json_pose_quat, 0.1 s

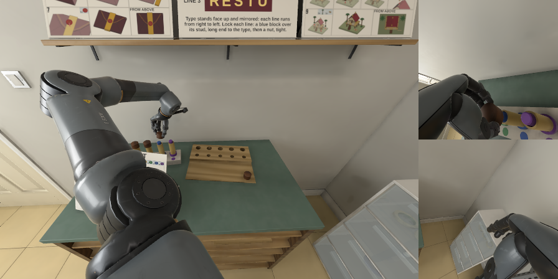R 543 -205 431, 0 0 -100, 100 0 0, 96, tips 17 -13 122, 29 106 123, 6 107 125, -18 107 121. L 282 730 201, -25 -5 -97, 18 -98 1, 31, tips 17 -24 123, 26 -72 124, 6 -71 124, -14 -43 56. Base. Head 52 37. Camera 103 69 636, 49 63 -60, 79 -62 0
{"right": {"position": [0.543, -0.205, 0.431], "rotation": [0.000, -0.708, -0.707, 0.000], "gripper": 0.096, "thumb": [0.017, -0.013, 0.122], "index": [0.029, 0.106, 0.123], "middle": [0.006, 0.107, 0.125], "ring": [-0.018, 0.107, 0.121]}, "left": {"position": [0.282, 0.730, 0.201], "rotation": [0.016, 0.988, 0.091, -0.126], "gripper": 0.031, "thumb": [0.017, -0.024, 0.123], "index": [0.026, -0.072, 0.124], "middle": [0.006, -0.071, 0.124], "ring": [-0.014, -0.043, 0.056]}, "base": [0.000, 0.000, 0.000], "head": [0.908, 0.647]}

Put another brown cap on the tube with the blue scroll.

{"left": {"position": [0.277, 0.741, 0.189], "rotation": [0.012, 0.987, 0.091, -0.128], "gripper": 0.016, "thumb": [0.020, -0.051, 0.114], "index": [0.025, -0.057, 0.120], "middle": [0.006, -0.058, 0.119], "ring": [-0.013, -0.043, 0.056]}}
